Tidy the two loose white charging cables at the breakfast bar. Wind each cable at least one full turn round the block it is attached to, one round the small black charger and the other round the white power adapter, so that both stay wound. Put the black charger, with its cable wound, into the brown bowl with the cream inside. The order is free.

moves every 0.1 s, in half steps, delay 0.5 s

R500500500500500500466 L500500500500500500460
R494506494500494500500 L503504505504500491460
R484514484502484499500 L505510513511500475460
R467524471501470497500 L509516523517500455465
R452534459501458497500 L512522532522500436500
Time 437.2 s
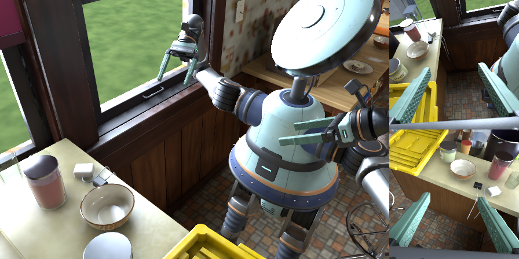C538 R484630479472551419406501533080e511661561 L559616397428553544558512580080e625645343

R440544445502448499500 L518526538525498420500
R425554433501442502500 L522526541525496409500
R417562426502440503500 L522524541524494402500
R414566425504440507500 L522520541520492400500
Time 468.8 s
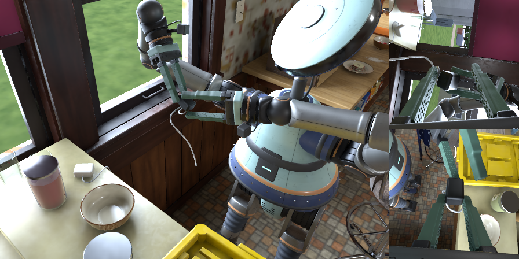C538 R494615430536579450438480424029e467621507 L497612421404512524484403484057e613595368

hold
hold
hold
hold
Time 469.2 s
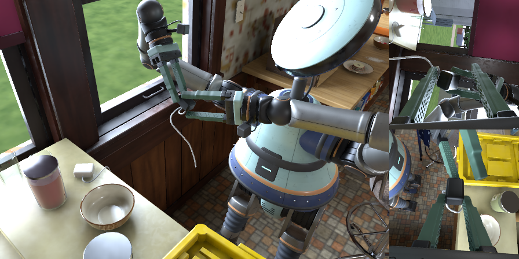C538 R494615430536578450438480424029e467621507 L497612421404512524484403484057e613595368

L502492503
L501490506
L502486508
L502484508
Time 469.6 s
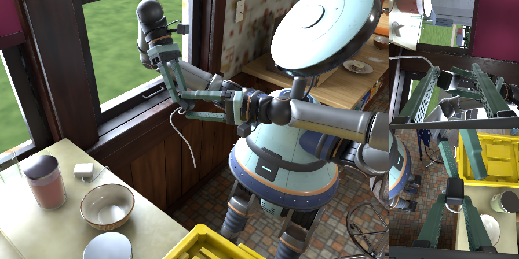C538 R494615430536578450438480424029e467621507 L497612421404512524484403484057e613595368

L504482507
L504482507
L504484507
hold
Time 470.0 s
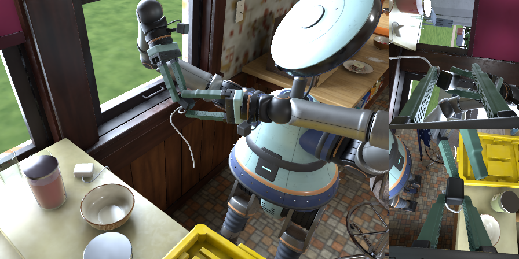C538 R494615430536578450438480424029e467621507 L497612421404512524484403484058e614594368

L501490506
hold
hold
hold
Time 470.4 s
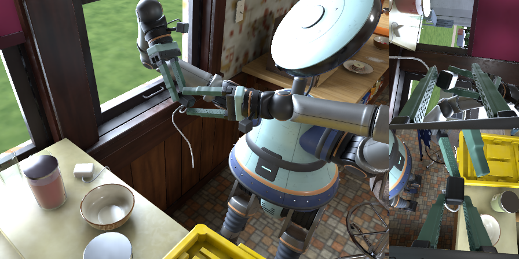C538 R494615430537578450438480424029e467621507 L498610421404512523484403484058e615592370

hold
hold
hold
hold
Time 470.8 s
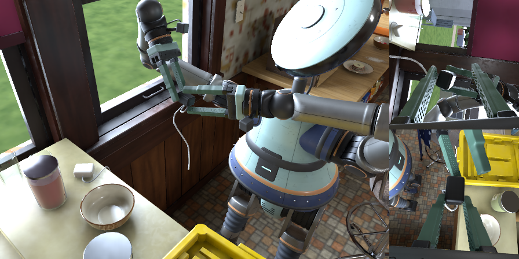C538 R494615430536579450438480424029e467621507 L498609421404512523484403484058e616592371

hold
hold
hold
hold
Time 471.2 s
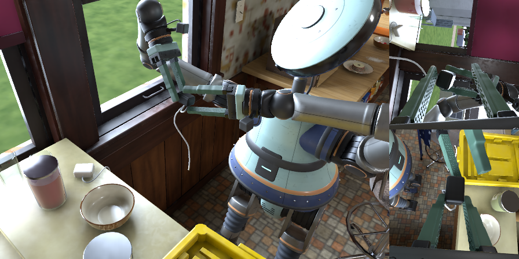C538 R494615430536579450438480424029e467621507 L498609421404512524484403484058e616592371

hold
hold
hold
hold
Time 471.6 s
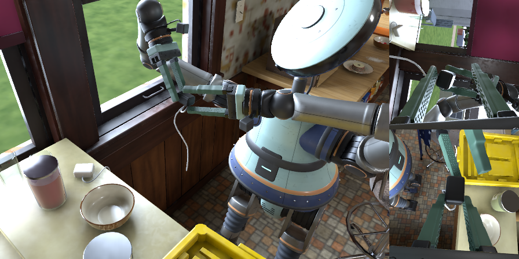C538 R494615430536579450438480424029e467621507 L498609421404512524484403484058e616592371

hold
hold
L501492506
hold
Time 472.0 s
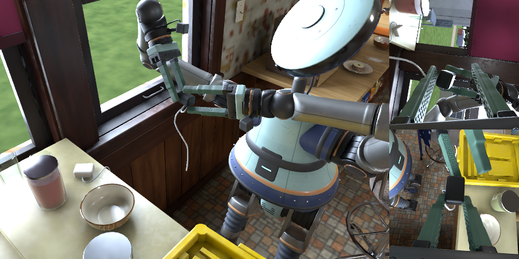C538 R494615430536579450438480424029e467621507 L498609421404512524484403484058e616592371

L504498502
L508510498
L532520488
L554526477506498499475
L545524474521488492500
L521518476541478487500
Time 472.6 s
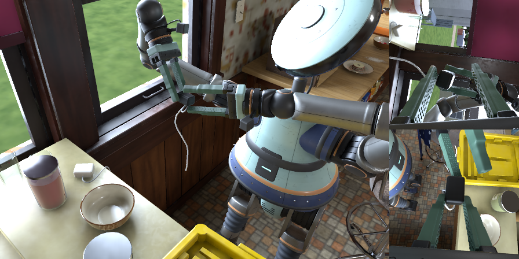C538 R494615430536579450438480424029e467621507 L498608421404512524484403484058e616591371

R498498501498500501500 L508514474562466482500
R501496497496500505500 L508516470576456478500
R506492494492500507500 L510518471580452478500e490484518
R507490491491500508500 L510520473581450480500e485480523
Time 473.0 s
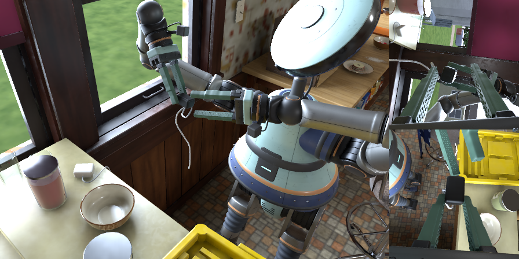C538 R494616430535580451438481424029e467621507 L506612418403511522484403480046e623596366

R504488491489500509500 L507520477582448482500e481480523
R505488488489500509500 L506520483580448483500e475480524
R509486488487500510500 L505520485580446485500e471480526
R509486488487500510500 L506520490578444486500
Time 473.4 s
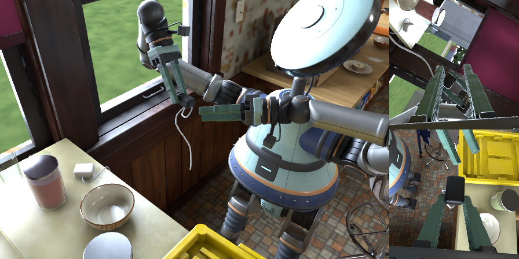C538 R494616429533580449438478425029e467621507 L508615412402518503484427434032e622595367

R507484489486500511500 L508522493577440485500
R507484489486500511500 L510522497575440486500
R507486489486500508500 L512520500572438488500
R508486486486500508500 L513520502569434487500e472488528
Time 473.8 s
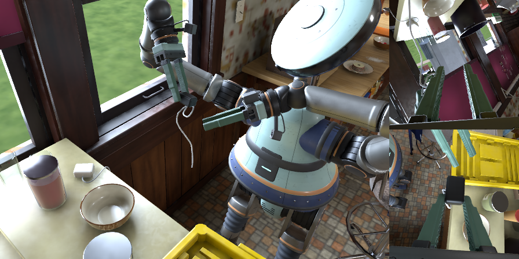C538 R495614427529578444440469426029e468620507 L510619408407534485506472404032e618592370

R507486489486500508500 L514520504568432485500e472490528
R507488491488500507500 L516520507568432485500e472496519
R505490492491500505500 L515520510567432484500e471502510
R505492492493500504500 L515520510566432482500e473506505
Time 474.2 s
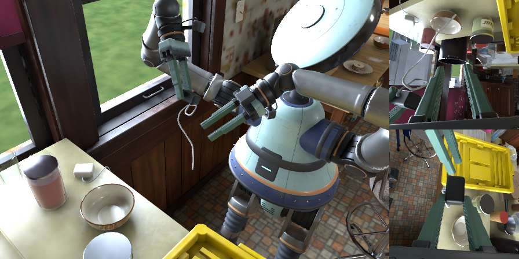C538 R497610425522574436443457430029e468619508 L512624406422556473547524415032e611589376

R503494494 L514518512565432480500e476508498
R501496497497500502500 L516516516564432478500e480512493
L515514517563432477500
L513512518561432473500
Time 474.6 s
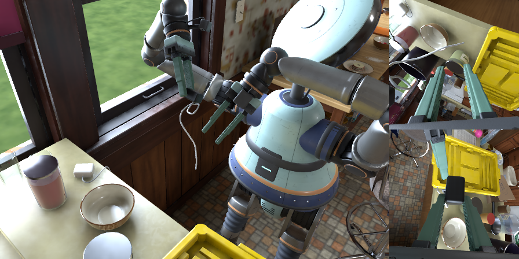C538 R498608422518569429445447435029e468619509 L515628407443578474581548468032e605587381

L513510518561432469500
L513508518560434464500
R502500499 L511506519561434462500
L510504517557438459500e494524471
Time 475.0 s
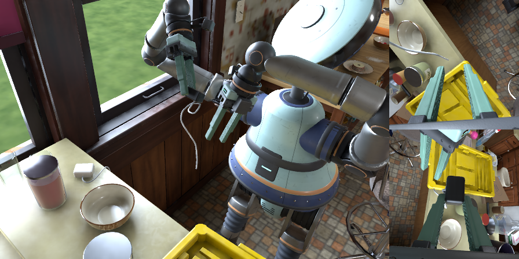C538 R499606421516566427447444437029e468619509 L518632410466594494588534534032e599589381

L507500517549448462500e497520476
L505498513538460470500
L502500508520478483500
hold
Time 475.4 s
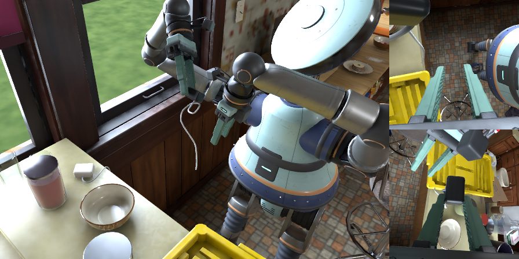C538 R499606421516566427447443437029e468619509 L521634415486594530555482582032e595595375

hold
L501500506515486486500
L503500510531470470500
L503498510544458453500
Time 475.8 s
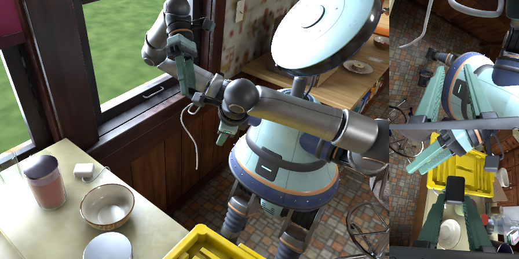C538 R499606421516566427447443437029e468619509 L523634418493583555519447583032e594599371

L504494514554452442500
L501492513557452436500e507534468
L500490512557454431500
L499488510555458428500
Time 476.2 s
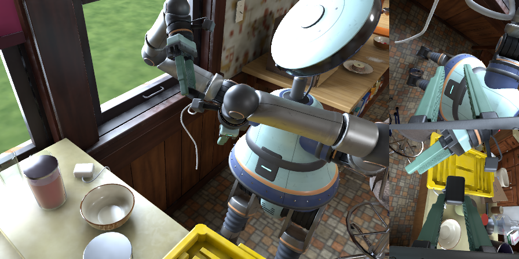C538 R499606421516566427447443437029e468619509 L523634419494579561509440579032e594600370

L498488508556460425500
L494490506555464423500e521530473
L493490504555468423500e522524478
L492490502554472419500
